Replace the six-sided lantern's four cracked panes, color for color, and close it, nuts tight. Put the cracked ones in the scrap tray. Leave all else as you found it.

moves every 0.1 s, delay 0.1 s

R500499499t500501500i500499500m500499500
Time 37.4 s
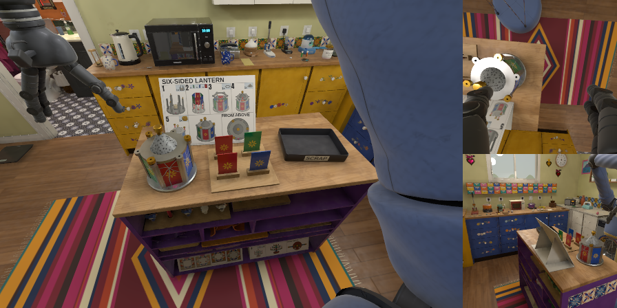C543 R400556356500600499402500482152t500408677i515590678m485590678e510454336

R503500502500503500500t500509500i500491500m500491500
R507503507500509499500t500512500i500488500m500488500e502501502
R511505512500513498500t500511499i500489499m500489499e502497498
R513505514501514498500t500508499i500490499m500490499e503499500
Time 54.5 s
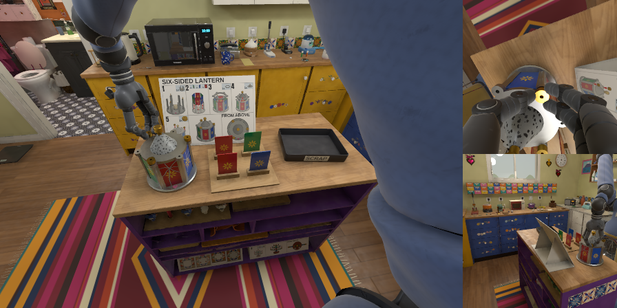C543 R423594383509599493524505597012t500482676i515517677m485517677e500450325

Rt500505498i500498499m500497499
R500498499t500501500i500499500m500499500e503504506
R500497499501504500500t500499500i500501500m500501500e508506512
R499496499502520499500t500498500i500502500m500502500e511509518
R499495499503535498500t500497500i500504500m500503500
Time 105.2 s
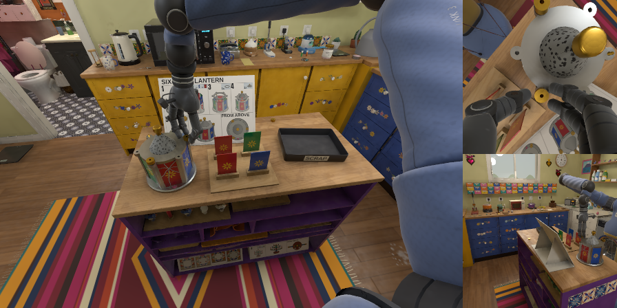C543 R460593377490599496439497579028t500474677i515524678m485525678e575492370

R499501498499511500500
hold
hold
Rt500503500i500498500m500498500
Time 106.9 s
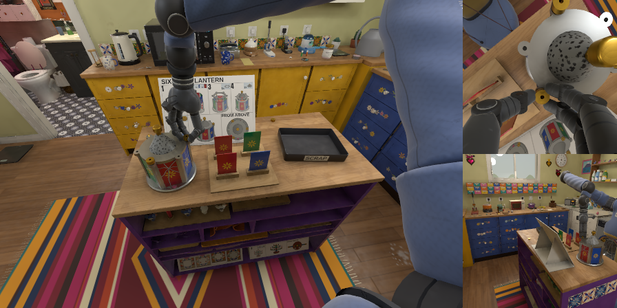C543 R460594377490599495408493538011t500483675i515517677m485517677e574484366

R499498500505456502500
R499498500505458501500
R499498500504459501500
R498498500504456502500
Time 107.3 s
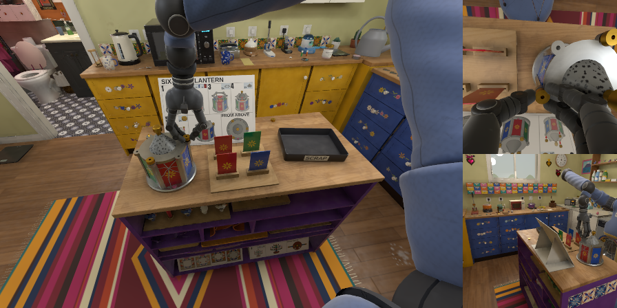C543 R460594378491599496404490472011t500483675i515517677m485517677e573479363

R498498500505453502500
R498498499506452502500t500510496i500493498
R498499499505452502500e495489494
R498498499505453501500
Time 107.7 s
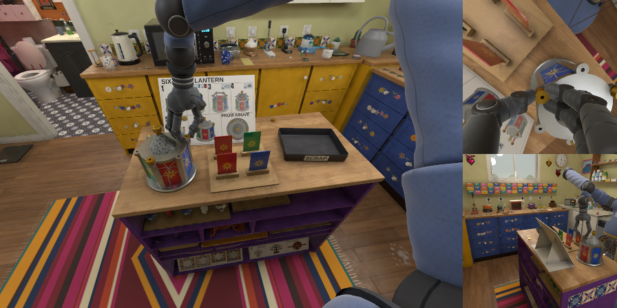C543 R460594378491599496448492415011t500483675i515517677m485517677e571474361

R498498499505453502500t500510497
R498498499505452502500e496488492
R499498498505452502500i500494498m500494497
R498499498505452502500t500509497e495487491
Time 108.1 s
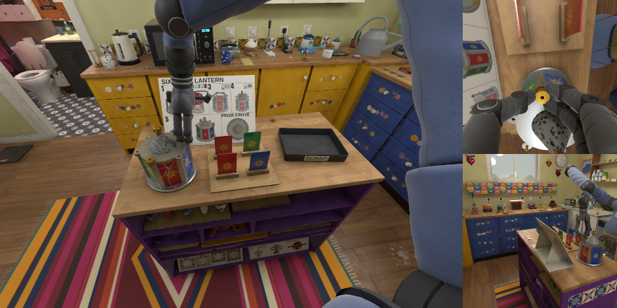C543 R459594378491600496520498402011t500483676i515517677m485517677e569468357

R498499498505452502500t500507497i500495499m500496498
R499499498505453502500i500496499
R499499498505453502500t500506498m500496499e494488491
R499499498505452502500
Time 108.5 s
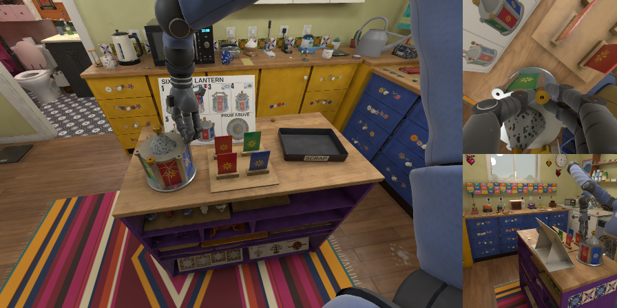C543 R459594378490599496581506441012t500482676i515517677m485517677e566462352

R499499497505452502500t500507497
R499499498505453502500e493488490
R500499498505453502500
R500499497505452502500
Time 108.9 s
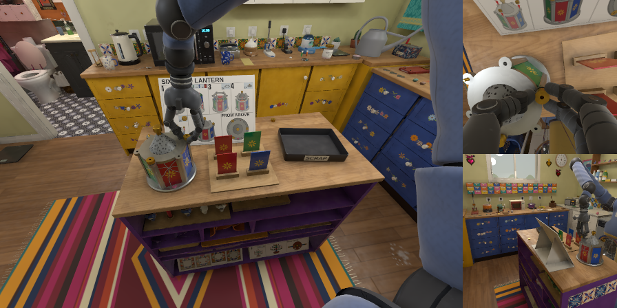C543 R459593378490599496599510511012t500482676i515517677m485517677e562456347

R500499498505452502500e492488490
R500498498505452502500
R500497498505452502500
R500496498505452502500e490487487
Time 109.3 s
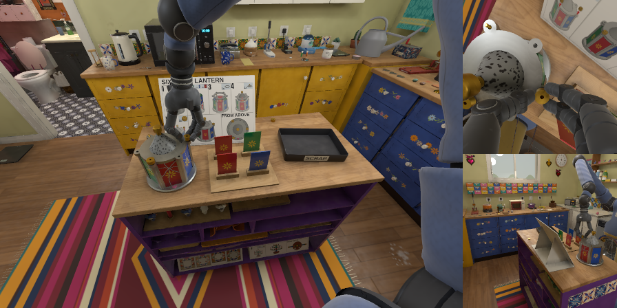C543 R459593377490599496564510576012t500482676i515517677m485517677e559450342

R501495499505452502500
R500495499505460501500
R500497498502479501500
R500499499500494500500
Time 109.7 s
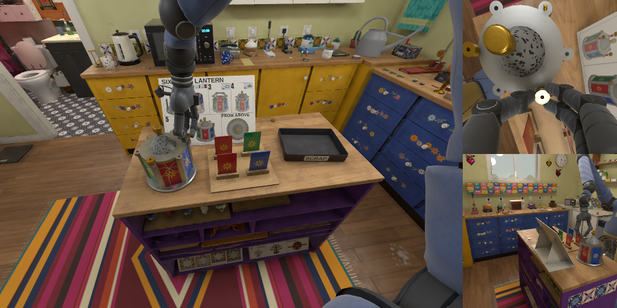C543 R460592377490599496514505599012t500483676i515517677m485517677e555445337

hold
hold
hold
hold
R498498498
